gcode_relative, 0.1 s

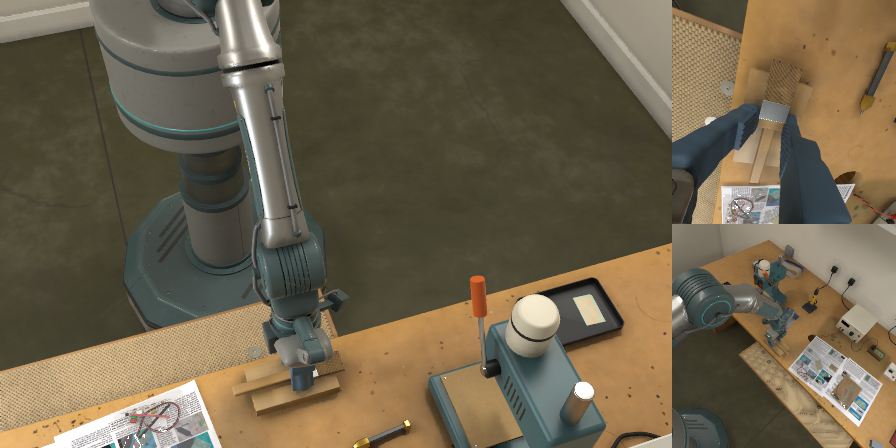R 510 -508 34, 10 -10 -99, 71 -69 14, 31. Camera 789 -990 1132, -26 55 -79, 89 45 2

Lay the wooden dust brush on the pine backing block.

G91 G1 X-0.1 Y-0.1 Z1.0 A0.0 B0.0 C0.0 S41.5
